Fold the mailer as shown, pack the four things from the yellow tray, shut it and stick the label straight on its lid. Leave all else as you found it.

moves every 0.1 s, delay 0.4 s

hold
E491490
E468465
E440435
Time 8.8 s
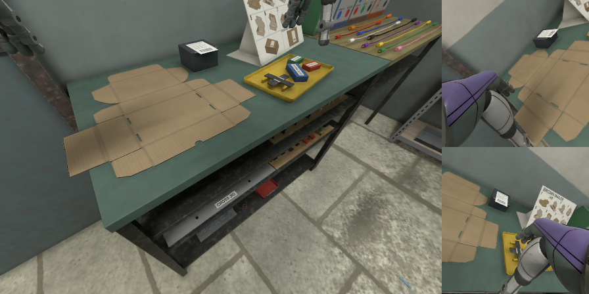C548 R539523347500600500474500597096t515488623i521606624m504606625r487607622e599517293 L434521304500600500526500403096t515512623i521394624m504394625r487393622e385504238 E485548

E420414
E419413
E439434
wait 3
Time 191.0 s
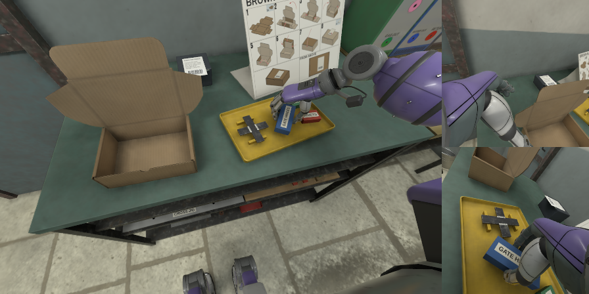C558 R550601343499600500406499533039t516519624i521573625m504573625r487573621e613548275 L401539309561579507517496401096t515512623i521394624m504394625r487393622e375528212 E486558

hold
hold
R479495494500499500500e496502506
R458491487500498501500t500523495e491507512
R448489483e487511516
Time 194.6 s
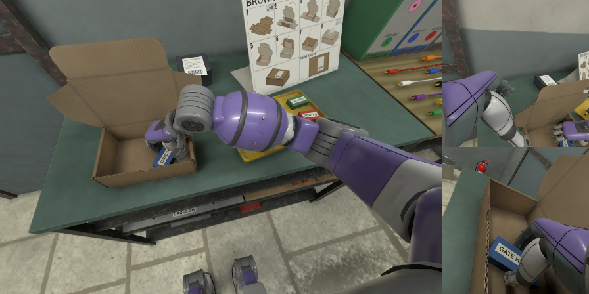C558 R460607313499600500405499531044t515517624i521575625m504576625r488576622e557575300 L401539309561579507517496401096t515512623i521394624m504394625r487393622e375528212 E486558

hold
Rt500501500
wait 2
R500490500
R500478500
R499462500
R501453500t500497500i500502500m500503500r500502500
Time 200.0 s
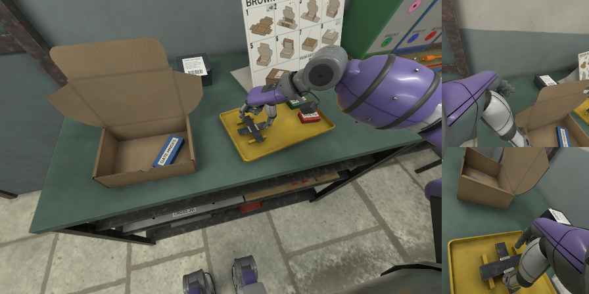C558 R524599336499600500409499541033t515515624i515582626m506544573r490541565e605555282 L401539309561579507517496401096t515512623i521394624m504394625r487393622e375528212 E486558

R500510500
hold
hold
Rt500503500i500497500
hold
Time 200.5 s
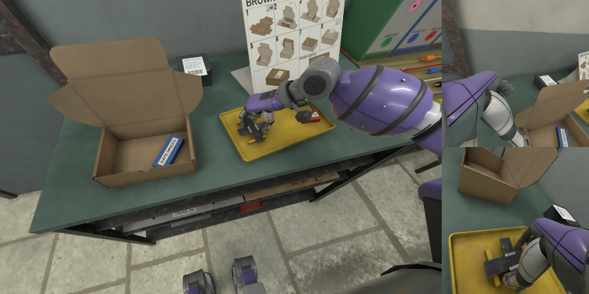C558 R524606336499600500409499541033t515514624i515579626m506543574r490540566e605557282 L401539309561579507517496401096t515512623i521394624m504394625r487393622e375528212 E486558

Rt501509499i501491499m500500499r500500498
Rt500504500i500497500m500500501r500499500
Rt500507499i500493499m500500499r500500499
Rt501510499i501489498m500500497r500500497
Rt501511498i501488497
Rt501517497i502483496m500500497r500500497
R500499500t501517496m500500497r500500497
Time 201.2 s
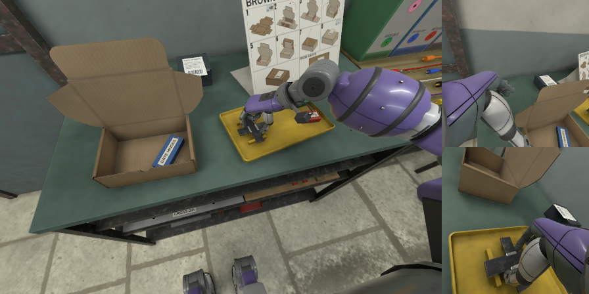C558 R524606335499600500409499541025t515519624i515574625m506543574r490540566e605557281 L401539309561579507517496401096t515512623i521394624m504394625r487393622e375528212 E486558

R500494500t501513498i501488498m500500497
R500488500t500508499i500493499m500500497r500501497
R500480500m500500497r500501497
R500475500m500500497e503488504
R500470500t501510498i502490498m500500497r500501498
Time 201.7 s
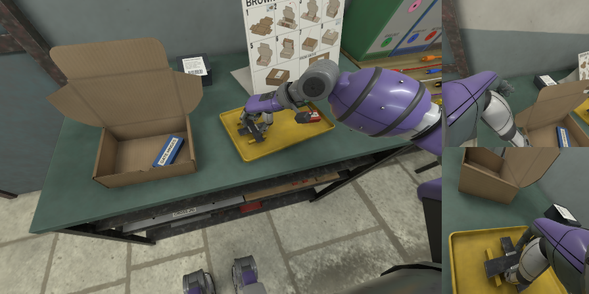C558 R524606335499600500409500541021t515521624i516571625m506544569r490540561e605557281 L401539309561579507517496401096t515512623i521394624m504394625r487393622e375528212 E486558

R500470500t501512498i502488498
R500481500t501514497i502486497m500501498r500501499
Rt501516496i501484496r500501499
Rt502518496i502482496m500501499
Rt501519495i502481495
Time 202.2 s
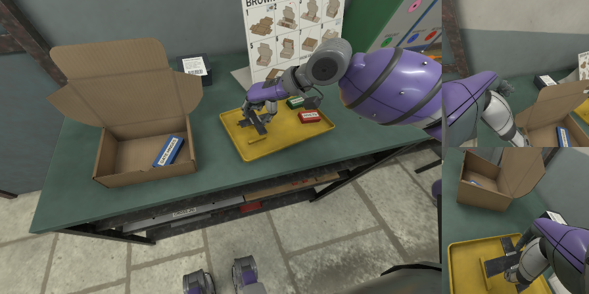C558 R524594335499600500409499541022t515521624i515572625m506544564r490542557e606553283 L401539309561579507517496401096t515512623i521394624m504394625r487393622e375528212 E486558

R496498499
R480494493
R461490487500499501500
R450489482
R449489479
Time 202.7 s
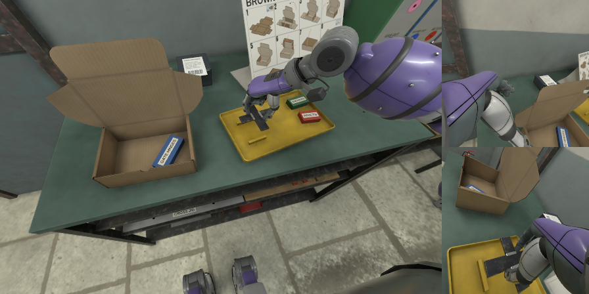C558 R524591335499600500409499541021t515522624i515571625m506545563r490543556e606551284 L401539309561579507517496401096t515512623i521394624m504394625r487393622e375528212 E486558

R451490477501499500500
R450491476
R450492476500499501500
R450491478500499501500
R450491481500498501500
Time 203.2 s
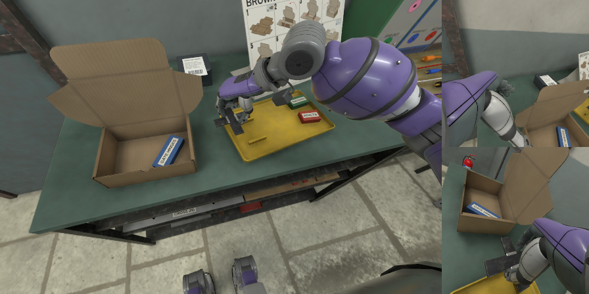C558 R503586327499600500409499541021t515522624i514571625m506545563r490543556e595558292 L401539309561579507517496401096t515512623i521394624m504394625r487393622e375528212 E486558

R447492484500496500500
R448497489500495499500
R452504494500494499500e455499511
R468519498500495500500
R485533499
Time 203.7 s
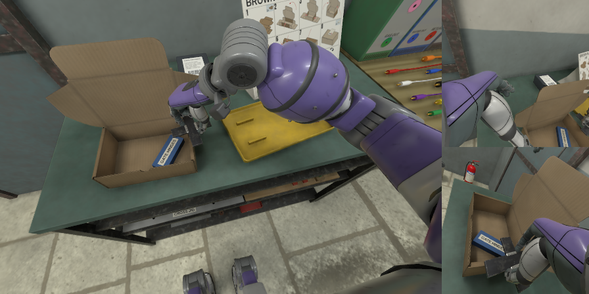C558 R477582316498600500408498538021t515522624i514571625m506545563r490543556e572564303 L401539309561579507517496401096t515512623i521394624m504394625r487393622e375528212 E486558

R497542500
R501542500
R501531500
R501520500t500514497i502486497
R500509500t500505499i501495499
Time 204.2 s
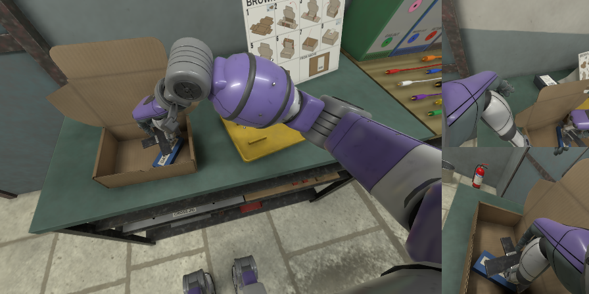C558 R460591314499600500405499531021t515522624i514571625m506545563r490543556e554566306 L401539309561579507517496401096t515512623i521394624m504394625r487393622e375528212 E486558

Rt500499500i500501500
Rt500499500i500501500
Rt500498500i500501500
Rt500498500i500502500
Rt500494500i500506500m500500502r500499502
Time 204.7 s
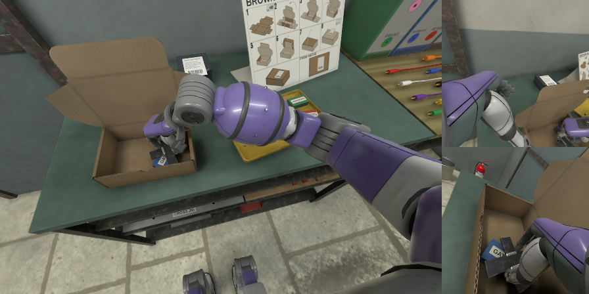C558 R460603314499600500405499531023t515521624i515572625m506545563r490543556e557573301 L401539309561579507517496401096t515512623i521394624m504394625r487393622e375528212 E486558

Rt500493500i500507500m500499506r500499505
Rt500495500m500498507r500499505
Rm500499507r500499506
Rm500500505r500499505
Rm500501504r500499504
hold
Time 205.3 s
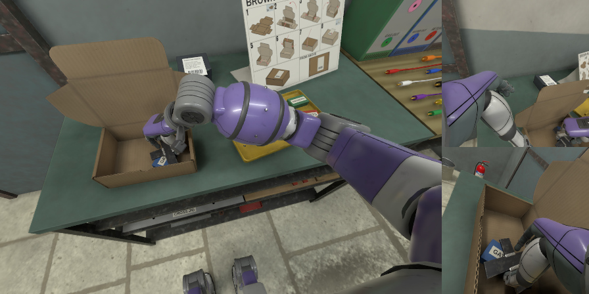C558 R460602314499600500405499531032t515515624i514579625m506544565r490542558e557573301 L401539309561579507517496401096t515512623i521394624m504394625r487393622e375528212 E486558

Rm500500501
Rr500500501
R500499500i501500500
R500490500
R500478500
R500463500
R503454500t501498500i500503500
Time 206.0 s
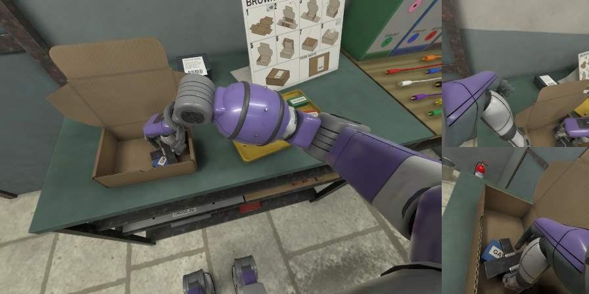C558 R460603314499600500405499531035t514512624i514581625m506544574r490540566e557573301 L401539309561579507517496401096t515512623i521394624m504394625r487393622e375528212 E486558

R515456503501503499500t501492500i500508500
R530467505501506499500t500487500i499513500e521482507
R543484507501509500500t500483500i500516500e538490498
R550497510501510501500t500484499i500513499
R551505514501511500500t500488499i500510498
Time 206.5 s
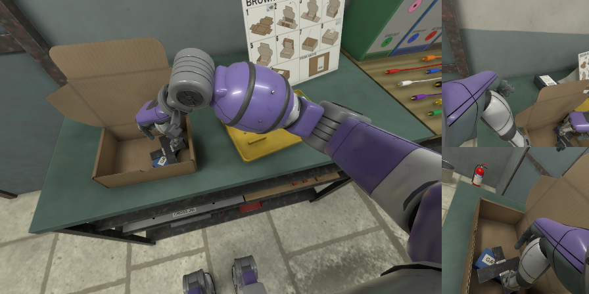C558 R461589314499600500405498531036t515512624i515581625m506544574r490540566e555567305 L401539309561579507517496401096t515512623i521394624m504394625r487393622e375528212 E486558

R551507518501511500500
R550507521500511500500
R549506523500511500500
R547506526500511500500
R547506528500511499500
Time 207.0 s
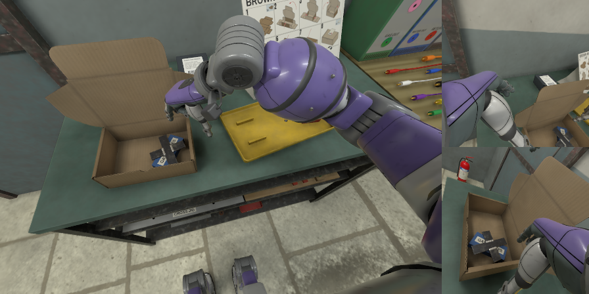C558 R481581318498600503411497545068t515490623i515602625m506544574r490540566e573563303 L401539309561579507517496401096t515512623i521394624m504394625r487393622e375528212 E486558

R545506529500511499500
R544505530501511500500
R545506530500511500500
R546506530500512500500e522483484
R546506529500512500500
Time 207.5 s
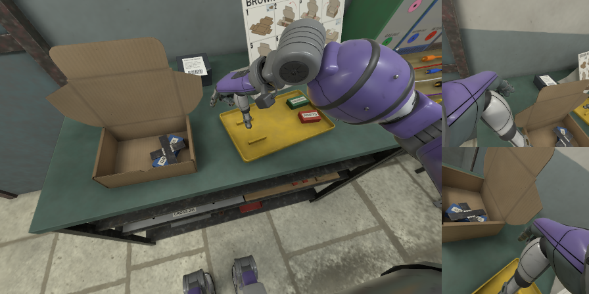C558 R507584331499600503421497562072t515488623i515605624m506544574r490540566e595558292 L401539309561579507517496401096t515512623i521394624m504394625r487393622e375528212 E486558

R546506529500512500500
R545506528500511500500
R546505528500511500500
R547505526499512500500
R548505525499512500500
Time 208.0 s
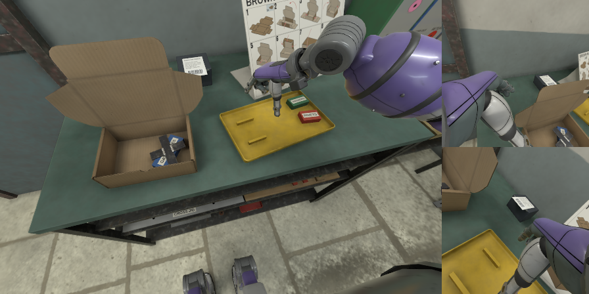C558 R530587346500600504436497576072t515488623i515605624m506544574r490540566e607550283 L401539309561579507517496401096t515512623i521394624m504394625r487393622e375528212 E486558

R547505524499512500500
R546505522499511500500
R530504514499508500500
R512501506
hold
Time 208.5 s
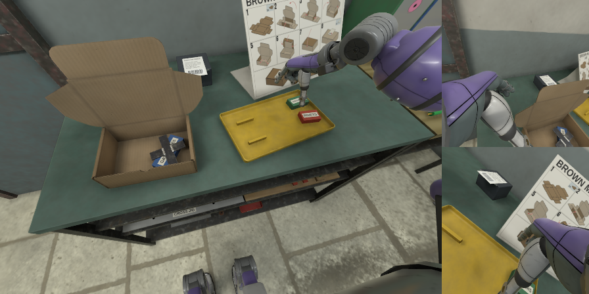C558 R554590360500600502453498588072t515488623i515605624m506544574r490540566e611546279 L401539309561579507517496401096t515512623i521394624m504394625r487393622e375528212 E486558

hold
hold
hold
hold
hold
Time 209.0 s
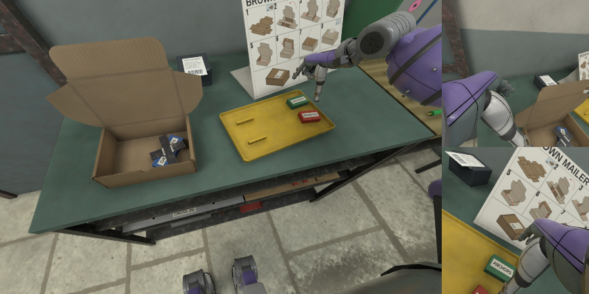C558 R567591366499600501463499593072t515488623i515605624m506544574r490540566e612545278 L401539309561579507517496401096t515512623i521394624m504394625r487393622e375528212 E486558

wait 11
Ri501501500m500500501
Ri502501500m500500510r500499504
Ri504500500m499508529r500499521
Ri505500501m498535546r498523548
Rm498554538r496558549
Rm499548519r497559530
Rr500538506
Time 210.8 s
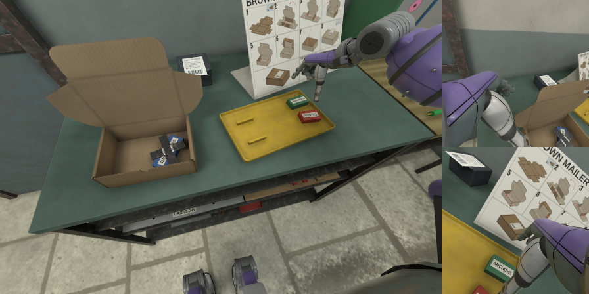C558 R566591366500600501463499593072t515487623i516606624m506543581r490539569e612545278 L401539309561579507517496401096t515512623i521394624m504394625r487393622e375528212 E486558

Rm500514499r501518498
Rr501509499
hold
Rm500501500r500502500
hold
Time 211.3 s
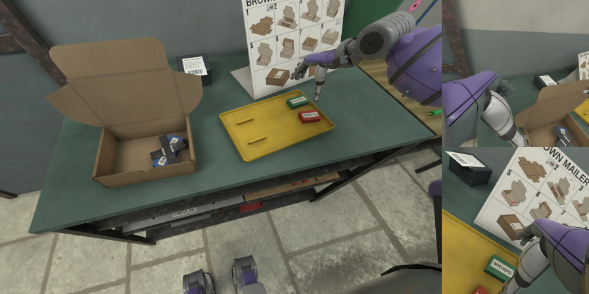C558 R566591366500600501463499593096t515487623i521606624m504600626r487599622e612545278 L401539309561579507517496401096t515512623i521394624m504394625r487393622e375528212 E486558

R500501500t500507501i500495501m500497500r500499500
R500504500t500512501i500488501m500492500r500493500
R500508500t500516501i500484501m500487500r500488500
R500511500t500514500i500487500m500487500r500489500
R500512500t500513500i500487500m500487500r500489500
R500512500t500506500i500495500m500488500r500489500
R500512500t500506500i500495500m500490500r500489500
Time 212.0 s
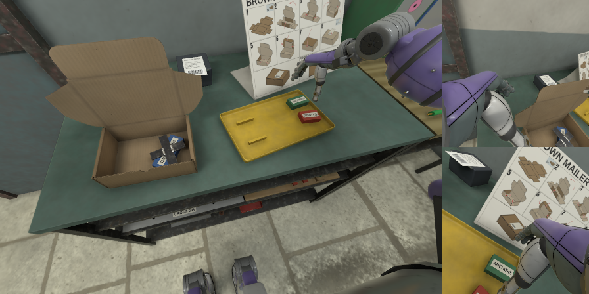C558 R566592366500600501463499593092t515494624i521600625m504603625r488604622e612546278 L401539309561579507517496401096t515512623i521394624m504394625r487393622e375528212 E486558

R500512500t500504500i500496500m500495500r500496500
R500512501t500502500i500498500m500501500r500495500
R500512501t500507500i500496500m500499500
R500512500t500499500i501500500m500500501
R500513500t500504500i500497500m500498500
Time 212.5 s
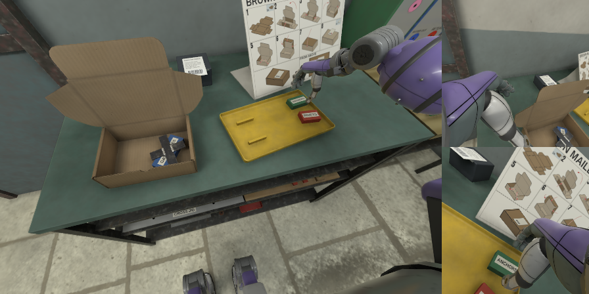C558 R566598366500600501463499593057t515511624i521583625m504582625r488585622e611548278 L401539309561579507517496401096t515512623i521394624m504394625r487393622e375528212 E486558

R500515500t500498500i500501500
R500511500
Ri500501500
hold
Rt500502500i500498500m500499500r500498500
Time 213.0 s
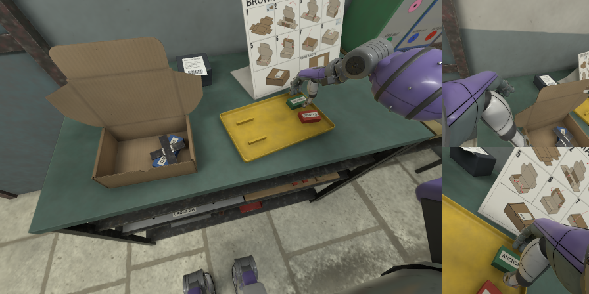C558 R566604367500600501463499593050t515515624i521579625m504581625r488580622e610550278 L401539309561579507517496401096t515512623i521394624m504394625r487393622e375528212 E486558

Rt500505500i500495500m500496500r500495500
Rm500496500r500495500
Rm500496500
Rt500504500i500498500m500499500
Rt500499500i500499500
Rt500502500i500498500m500499500r500496500
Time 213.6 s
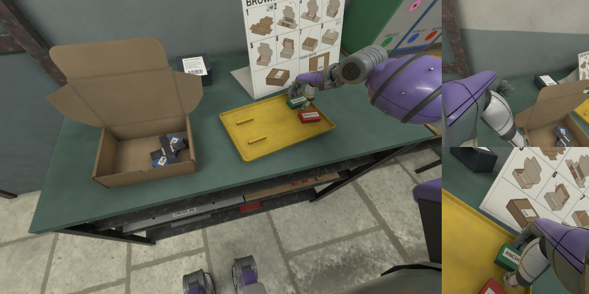C558 R566607367500600501463499593049t515515624i521578625m504579625r488579622e610551278 L401539309561579507517496401096t515512623i521394624m504394625r487393622e375528212 E486558

Rt500501500i500499500m500499500r500498500
Rt500504500i500495500m500496500r500495500
Rt500504500m500496500r500494500
Rt500499500i501500500m500496500r500499500
Ri500501500m500496500
Rt500503499i500498499m500501500r500498499
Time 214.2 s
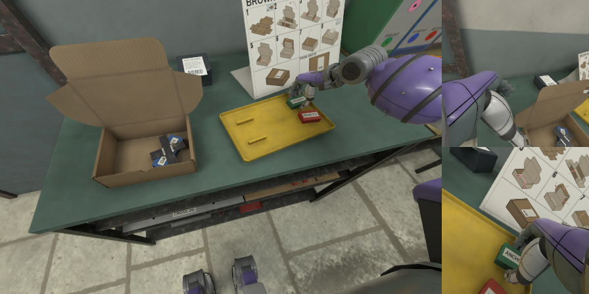C558 R566607367500600501463499593039t515520624i521573625m504574625r488573622e610551278 L401539309561579507517496401096t515512623i521394624m504394625r487393622e375528212 E486558

Rt500509499i500495499m500500499r500498499
Rt501515497i500492498m500498499r500498499
Rt501516497i500491499m500496499
hold
R500496500
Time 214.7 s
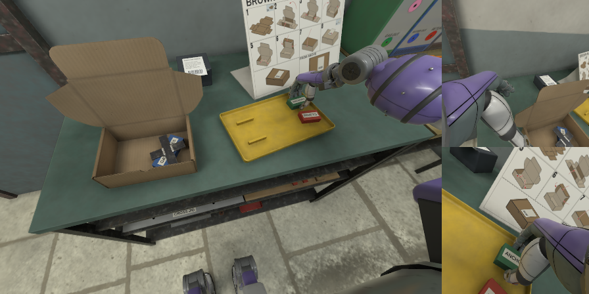C558 R566607367500600501463499593036t515520624i521571625m504571625r488570622e610551278 L401539309561579507517496401096t515512623i521394624m504394625r487393622e375528212 E486558

R500490500t500514497
R500481501
R500475500
R500470500
R500469500e503486502
R500477500
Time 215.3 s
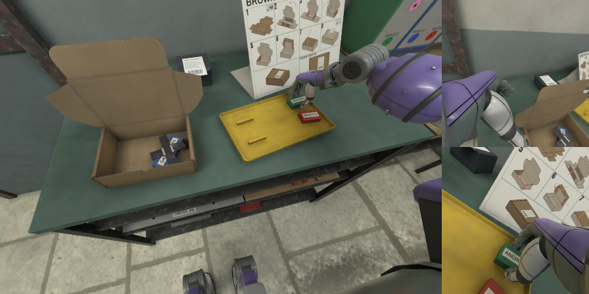C558 R566605366500600501463499593034t516522624i521570626m504571625r488570621e610550278 L401539309561579507517496401096t515512623i521394624m504394625r487393622e375528212 E486558

R500490500
hold
hold
R480497490499496500500
R460495480498492500500
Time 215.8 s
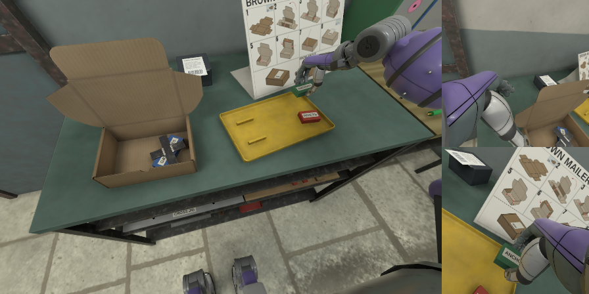C558 R566592367500600501463499593034t515522624i521570626m504571625r488570621e612545278 L401539310561579507517496401096t515512623i521394624m504394625r487393622e375528212 E486558

R449494475497491499500
R449493475497491499500
R449494473498492500500
R451494473498493501500
R451494471499494501500
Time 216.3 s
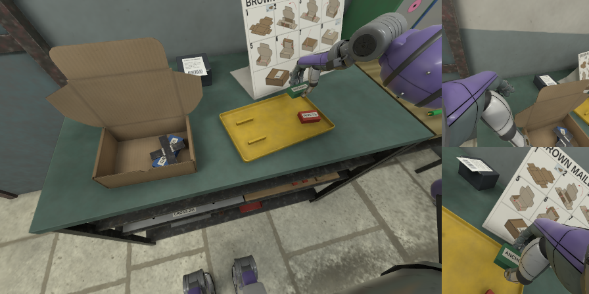C558 R559591363500600500458500591034t515522624i521570626m504571625r488570621e611546279 L401539309561579507517496401096t515512623i521394624m504394625r487393622e375528212 E486558

R452494470499495500500
R453495469500496500500
R453494469500497501500e479512516
R453495467500497501500e475513518
R454494467e471514519
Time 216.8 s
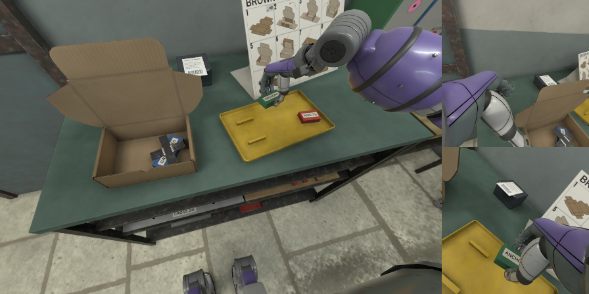C558 R533588349500600496446503584034t515522624i521570626m504571625r488570621e605552285 L401539309561579507517496401096t515512623i521394624m504394625r487393622e375528212 E486558

R454495467501498500500
R454493469501498501500
R452495469501498501500
R452495472
R449495473501498500500
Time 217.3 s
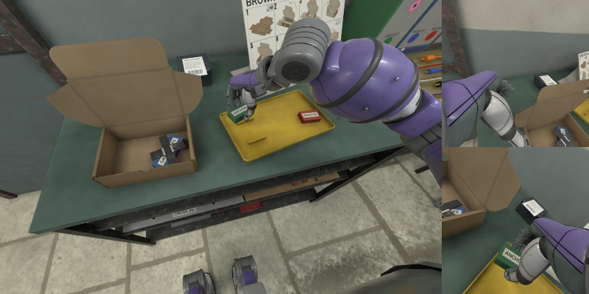C558 R509586332500600496442503581034t515522624i521570626m504571625r488570621e593559293 L401539309561579507517496401096t515512623i521394624m504394625r487393622e375528212 E486558

R448494477501497500500
R447494480e442501513
R447495483500498500500e444497509
R446495487501497501500e446494506
R445495489501497501500e450482509
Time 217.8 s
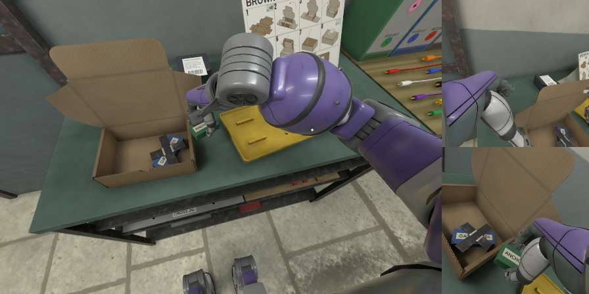C558 R485583317500600499439501580034t515522624i521570626m504571625r488570621e569566302 L401539309561579507517496401096t515512623i521394624m504394625r487393622e375528212 E486558

R444496492501497500500e454470511
R446497493501497500500i499491497e455473505
R454509495e464490496
R465524496500498501500e476506491
R481535498e492515491
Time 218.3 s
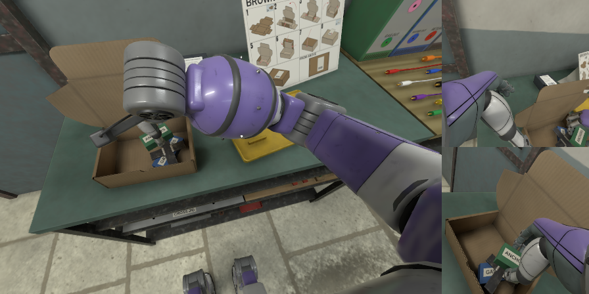C558 R457581309499600500436500577034t515522624i521570626m504571625r488570621e540563307 L401539309561579507517496401096t515512623i521394624m504394625r487393622e375528212 E486558

R494542499e503520492
R501544501e509521492
R502542501e509519491
R501533500e506514492
R500522500t501510498i500493499m500497499r500499500e504509495
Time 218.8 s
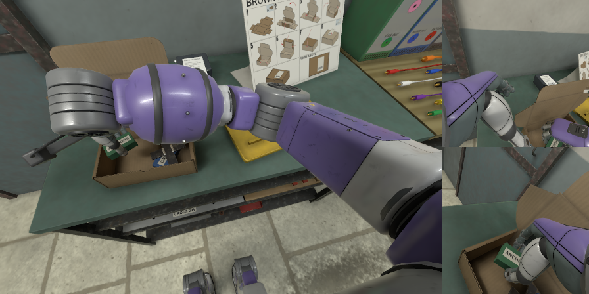C558 R436588306500600501433500574033t515522624i521570625m504571625r488570621e524559306 L401539309561579507517496401096t515512623i521394624m504394625r487393622e375528212 E486558

R500510500t500503500i500498500m500499500
Rt500499500i500501500m500501500r500501500
R501501500t500499500i500501500m500502500r500502500
Rt500499500i500502500m500502500r500503500
Rt500498500i500502500m500503500r500503500
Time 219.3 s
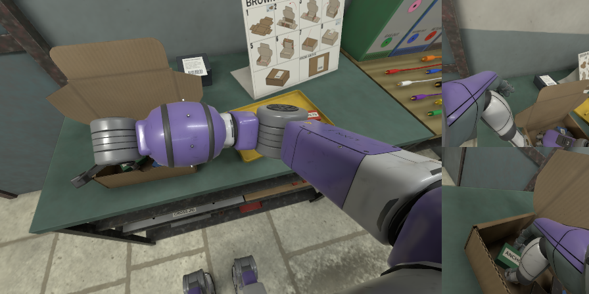C558 R436607306500600501433499574034t515522624i521570625m504571625r488570621e527568302 L401539309561579507517496401096t515512623i521394624m504394625r487393622e375528212 E486558

Rt500494500i500506500m500506500r500507500
Rt500492500i500506500m500506500r500507500
Rt500492500
Rt500494500i500502500m500502500
hold
Ri500501500
